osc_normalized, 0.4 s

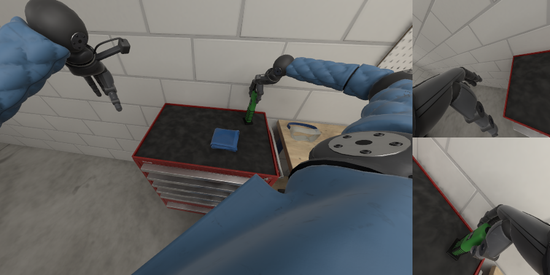R 456 -633 166, 0 0 -100, 89 -46 0, 43, tips 17 15 124, 26 75 125, 6 74 125, -15 74 121. L 576 -39 318, 0 0 -100, -100 0 0, 96, tips 17 13 122, 29 -106 123, 6 -107 125, -18 -107 121. Camera 88 -50 558, 54 -40 -74, -59 -81 0

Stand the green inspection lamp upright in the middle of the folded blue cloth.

[0.000, 0.000, 0.000, 0.000, 0.000, 0.000, 0.44, 0.006, 0.098, -0.012, -0.005, -0.043, -0.009, 0.000, -0.017, -0.008, 0.002, -0.019, 0.000, 0.000, 0.000, 0.000, 0.000, 0.000, 0.000, -1.00, 0.000, 0.000, 0.000, 0.000, 0.000, 0.000, 0.000, 0.000, 0.000, 0.000, 0.000, 0.000]
